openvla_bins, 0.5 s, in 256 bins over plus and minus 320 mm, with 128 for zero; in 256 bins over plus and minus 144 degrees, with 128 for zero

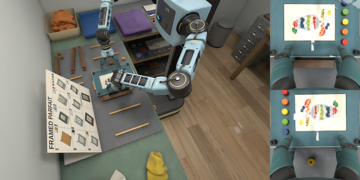R -174 -168 1070, 13 80 59, -94 28 -18, 112, tips 19 -66 131, 19 66 131, -19 66 131, -19 -66 131. L -110 -15 970, -12 21 97, 94 -28 17, 112, tips 19 66 131, 19 -67 131, -19 -66 131, -19 66 131. Base. Camera 1636, -1 -54 -84

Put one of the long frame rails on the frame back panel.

127 125 130 128 128 128 255 128 128 128 128 128 128 128 129 128 128 127 128 129 131 126 128 128 128 255 128 128 128 128 128 128 128 127 128 128 129 128 128 128 128
